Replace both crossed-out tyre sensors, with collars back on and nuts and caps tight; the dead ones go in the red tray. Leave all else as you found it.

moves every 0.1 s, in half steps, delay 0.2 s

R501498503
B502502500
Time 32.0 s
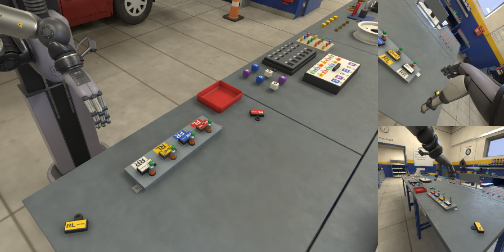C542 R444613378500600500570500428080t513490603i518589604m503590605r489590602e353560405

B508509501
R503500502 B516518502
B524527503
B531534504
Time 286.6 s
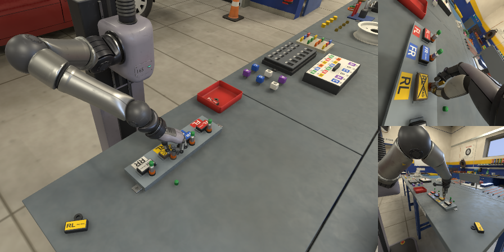C542 R494659388500600500598500522010t513527605i520550606m506550606r492534555e407582393

R502500501500484500500t500506498i500498499m500497498
R502500501499448502500t501511496i499497498m499496497r500500499
R500500500499408502500t501514496i499497498m499495498r500500497
R500498500500380500500t501511497i499497499
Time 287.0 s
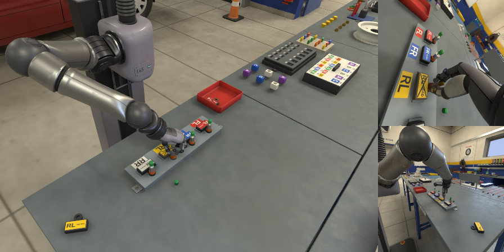C542 R494659388500600500594501533008t513528605i520548605m506549605r492534555e407586391

R502498501503368499500t500511497i499496499
R502498504503364499500t500511496i499494498m500494497r500500498
R502498504501362498500t499512496m500493497r500500498
R502498504501364498500i498494498r500500498
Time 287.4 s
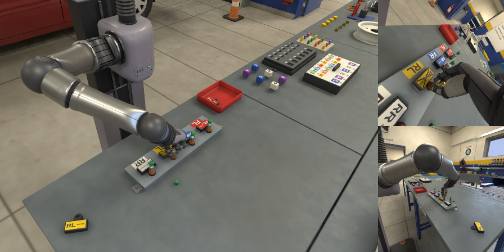C542 R494659387499600500537501593007t514529605i521548605m505549605r492534551e419593386

R501498503500364500500i498494498r500500498
R501498503500364500500r500501498
R501498503499364502500
R501498503499364502500
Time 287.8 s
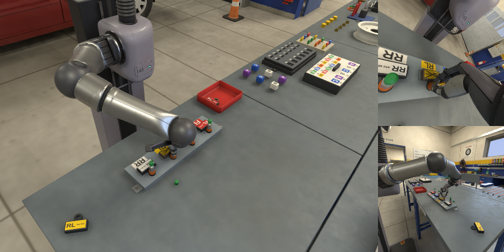C542 R494659388501600500457500590007t514529605i520548605m505549605r492534549e438595387

R499498502499364502500r500501498
R499498502499364502500e542468527
R499498502497364501500
R499498502498364499500e510456521
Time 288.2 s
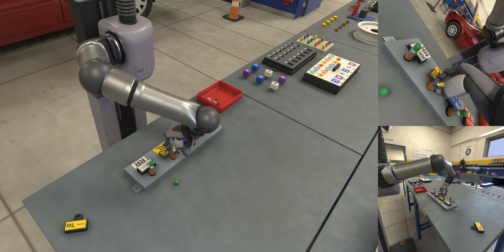C542 R494659388500600501405500530007t514529605i520548605m505549605r492535547e448593390

R499498502500364500500
R499498502500364500500
R499498502500364500500t498512496m500494498r500501500
R501498503500366500500
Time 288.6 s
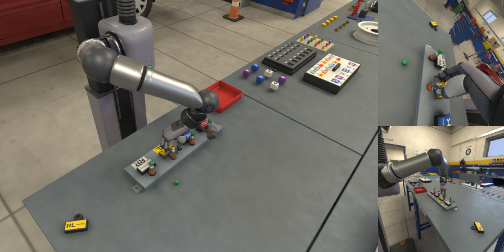C542 R494659388500600500413500450007t514529605i520548605m505549605r492535547e448585393

R501498503500366500500
R501500503500366500500
R501500503500364500500
R501500503500364500500
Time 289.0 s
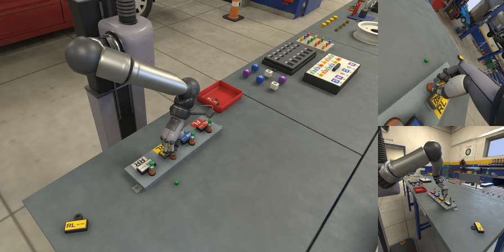C542 R494659388500600501477501403007t512529605i520548605m505550606r492536547e437581392

R501500503500364500500
R501500503500366500500e369544490
R501498503498372499500
R502498501497410498500
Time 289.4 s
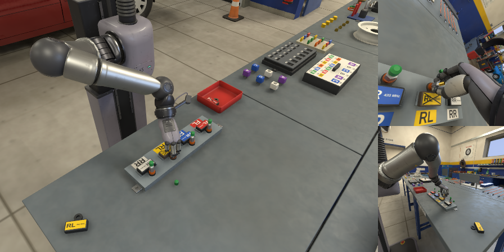C542 R494659388499600501547501412007t512529605i520548605m505550606r492536547e416584390

hold
hold
hold
R502500501502500501500
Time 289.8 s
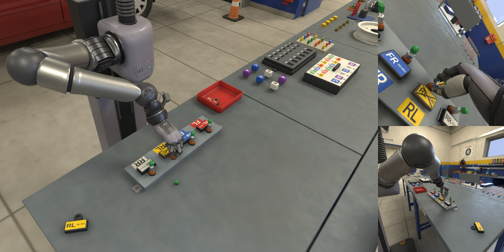C542 R494659388500600499578499437007t512529605i520548605m505550606r492536547e406589390

hold
hold
hold
R499500502500502500500t500509497i499496498m500494497
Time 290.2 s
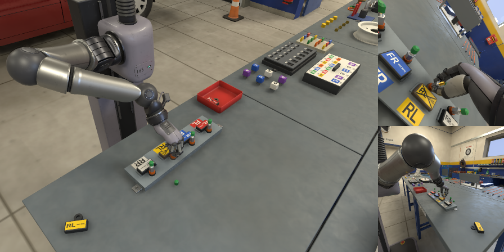C542 R494659388500600500578500437007t512529605i520548605m505550606r492536547e406589390

R499500502500504500500t500503499i500499499m500498499
R499500502500510500500t500499500i500501500m500501500
R502498501500524500500t500498500i500502500m500503500
R502500501499558502500t500497500i500504500m500504500
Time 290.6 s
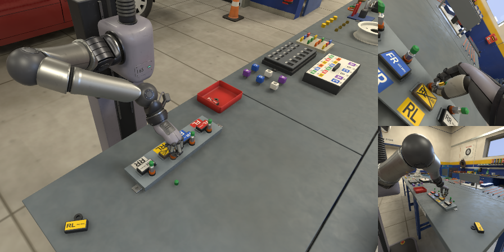C542 R494659388500600500576500435009t512528605i520548605m505550606r492536547e406589390

R502500501499596502500t500496500i500505500m500504500
R503498502500622500500t500494500i500508500m500506500r500499504
R503498502498632499500e625472508
R502498501498636499500t501497500r500499504
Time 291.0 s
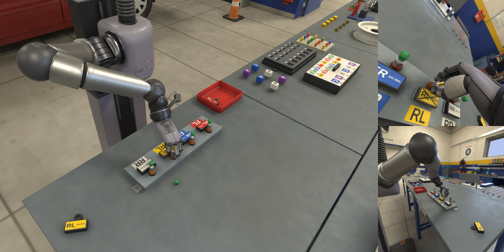C542 R494659388499600501537501407018t512524605i520554605m505555606r492536548e419583390

R501498503497636501500m500501500r500499504
R501498503497636501500r500499504
R501498503499634502500r500499504
R501498503500634500500
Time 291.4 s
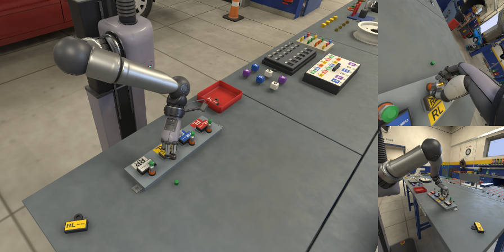C542 R494659388500600500457500410024t513521605i520558605m505558606r492534553e439582392

R501498503500634500500
R501498503500634500500e543516508
R501498503499634502500
R501498503499634502500
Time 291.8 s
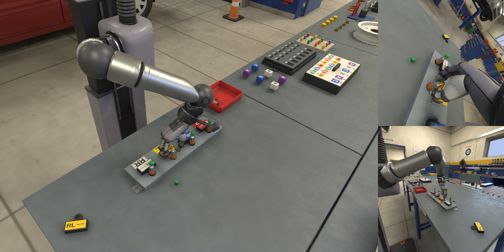C542 R494659388500600500405500470024t513521605i520558605m505558606r492534556e449585394

R501498503500634500500
R501498503500634500500
R499498502500634500500
R499498502500634500500e440516474
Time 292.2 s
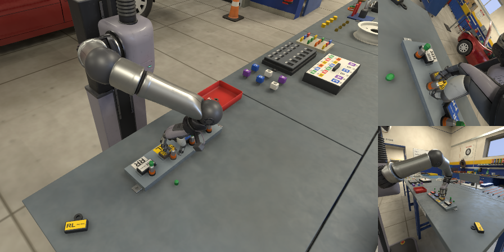C542 R494659388500600500413500549024t513521605i520558605m505558606r492534556e449589392

R499498502500634500500
R499498502500634500500e406512474
R499498504500634500500e389516478
R499498504500634500500
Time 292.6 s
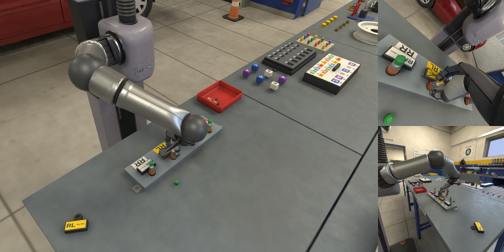C542 R494659387500600499486501599024t513521605i520558605m505558606r492534556e437591388

R499496504500634500500
R501496503502636501500
R501496503500636500500
R502498504501636498500
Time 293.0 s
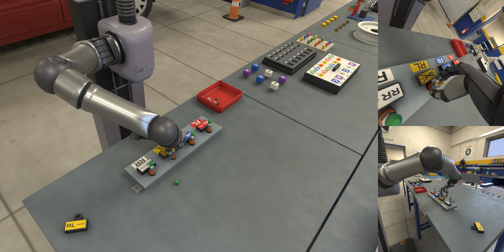C542 R494659387499600499554501584024t513521605i520558605m505558606r492534556e417591387

R504498505501626498500
R504496505502588497500
R503496502501546498500
hold
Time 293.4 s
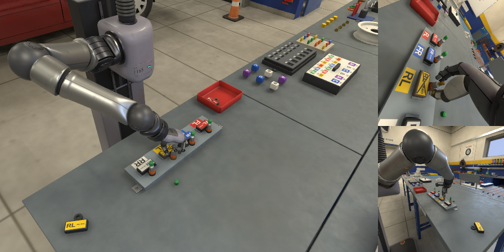C542 R494659388499600500597500523024t513521605i520558605m505558606r492534556e408583392

hold
hold
Rt500505500i500497501m500495500
R501498503498498499500t500506500i500496501m500494500
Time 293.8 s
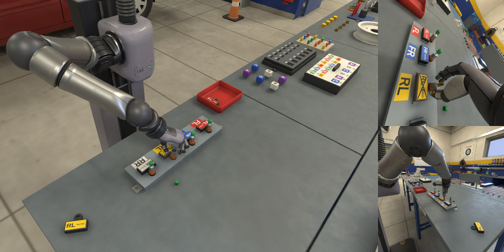C542 R494659388500600500598500519024t513521605i520558605m505558606r492534556e408581393

R501498503500496500500i500495500m500494500
R499498502500496500500t500505500i500493500m500494500
R500500500500496500500t500505500i500493500m500494500
R502498501500494500500t500505500i500494500m500494500
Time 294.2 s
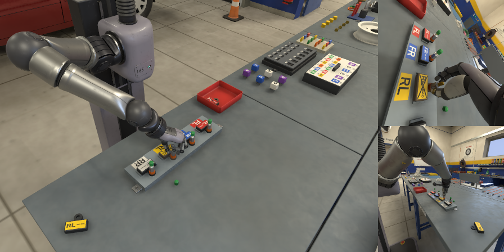C542 R494659388500600500598500521013t513526605i520552606m505552606r492534556e407581393

R502498501500492500500t500500499i500493499m500499499
R501500503500484500500t500505499i500497499m500497498
R501500503500448500500t500510497i499497498m500495497r500500499
R502500501500408500500t501514496i499497498m499493497r500500497
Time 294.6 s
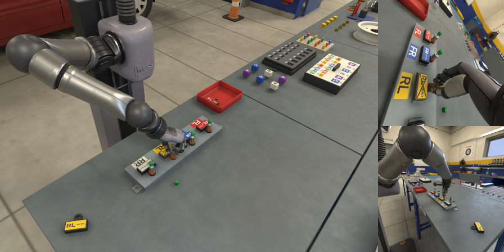C542 R494659388500600500596500528008t513527605i520546606m506549606r492534556e407583392

R500500500500380500500t501511497m499494498
R500498500501368498500i499496499
R502498501501364498500t499511496i499495498r500500498
R502498501501364498500t499512496i498494498m500493497r500500498
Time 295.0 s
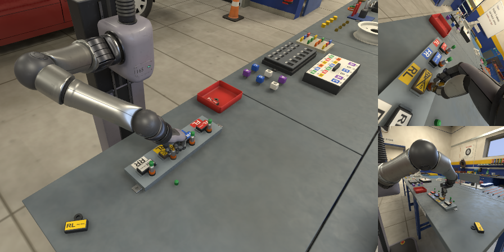C542 R494659388499600499563501577007t514529605i520547605m505549606r492534553e414592387

R501498503500364500500t499513496r500500498
R501498503500364500500r500500498
R501498503500364500500t498512496r500500498
R501500503502364501500r500500498
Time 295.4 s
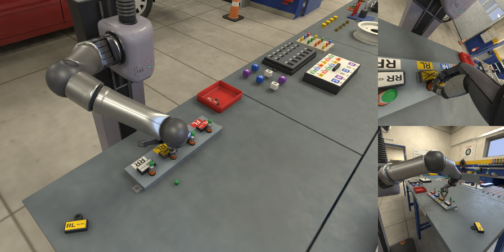C542 R494659388500600500486501599006t514529605i520547605m505549606r492534550e433594386

R501500503499364502500
R501498503499364502500
R501498503499364502500r500501499e542468527
R501498503500364500500e530450530
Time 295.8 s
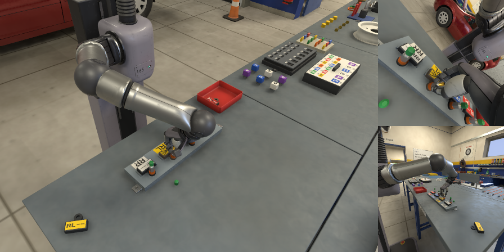C542 R494659388500600500418500557006t514529605i520547605m505549606r492534549e447593390

R499498502500364500500e516442530
R499498502500364500500
R499500502500366500500r500501499
R499500502500366500500
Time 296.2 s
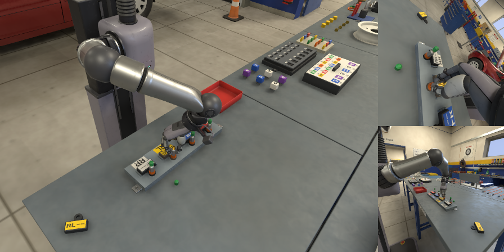C542 R494659388500600500405500469006t514529605i520547605m505549606r492535548e450585394

R501498503500366500500
R501498503500364500500
R501500503500364500500
R501500503500364500500t497513496
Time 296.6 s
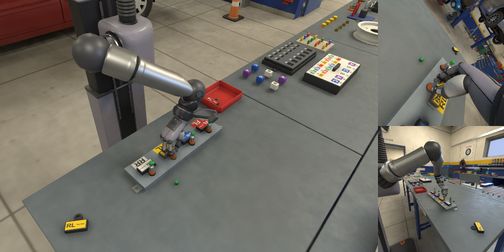C542 R494659387500600500458500409006t514529605i520547605m505549606r492536547e441580394

R501500503500366500500
R501500503500366500500
R501500503500366500500
R499500502498372499500
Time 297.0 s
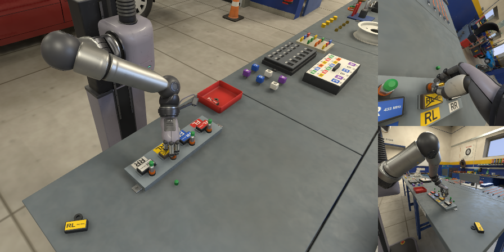C542 R494659388499600501538501407006t512528605i519547605m505549606r492536547e423580391

R499498502498410499500
R500498500498454499500
hold
hold
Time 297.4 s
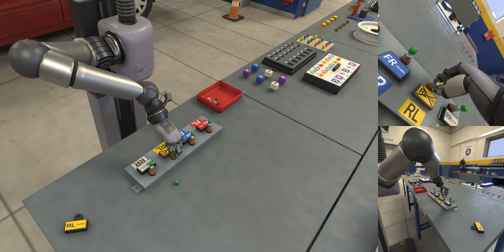C542 R494659388500600500578500437006t512529605i519547605m505549606r492536547e407585391

Ri500496499
hold
hold
R502500501
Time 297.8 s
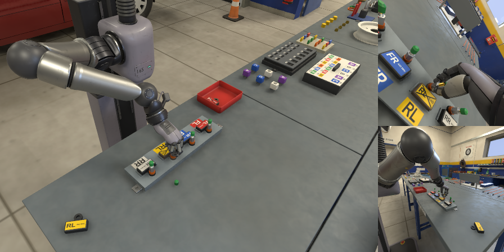C542 R494659388500600500578500437006t512529605i520546605m505549606r492536547e407585391

hold
Rt500513495m500492496
hold
hold
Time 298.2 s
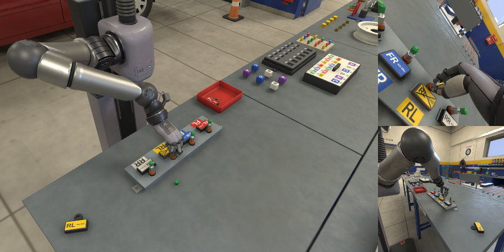C542 R494659388500600500578500437006t512529605i520546605m505549606r492536547e407585391

hold
R501500503500502500500t500509498i499497499m500494498
R501500503500504500500t500503500i500499500m500498500
R501500503500510500500t500499500i500501500m500501500
R501500503500522500500t500498500i500502500m500502500e512500496
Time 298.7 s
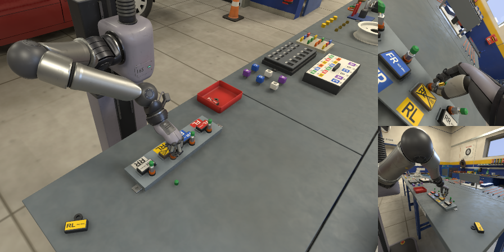C542 R494659388500600500577500436007t512528605i520546606m506550606r492536547e407585391

R500500500500558500500t500497499i500504499m500503499
R500500500500596500500t500496500i500506500m500505500
R502498501500622500500t500493499i500510500m500507499r500499504
R503498502498632499500t500496500r500498505
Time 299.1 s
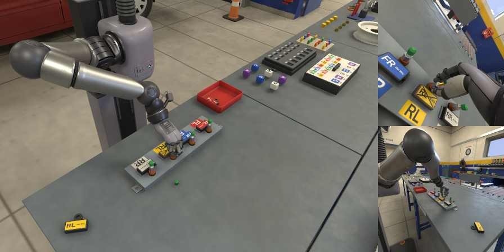C542 R494659388500600500562501421012t512526605i520549605m506552606r492536547e414583391

R503498502497636501500m500503499r500498506
R502498501497636501500r500499505
R501498503499636502500
R501498503500634500500i499500500m499499500e579524508
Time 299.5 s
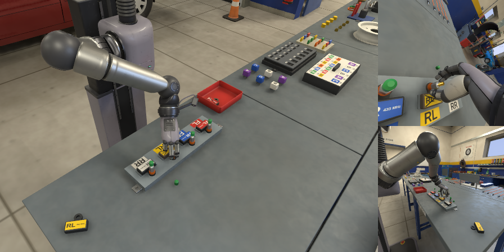C542 R494659387500600500477500403024t512521605i520558605m506558605r492534553e436578393

R499498504500634500500r500500501
R501498503500634500500
R501498503499634502500
R501498503499634502500
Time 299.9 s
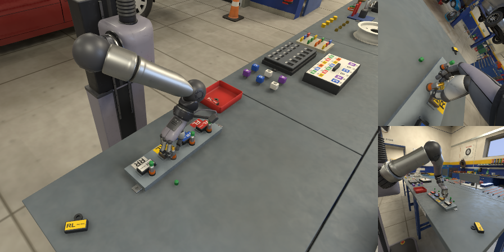C542 R494659388500600501418500442024t512521605i520558605m505558605r492534555e448583394

R501498503499634502500
R499498502498634499500
R499500502498634499500
R499500502500634500500
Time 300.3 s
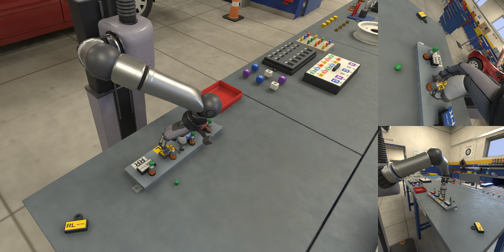C542 R494659388500600500402500520024t512521605i520558605m505557605r492534555e450588393

R501498503500634500500
R501498503500634500500e423512474
R501496503500634500500e403518472
R498498503502634501500e387526474
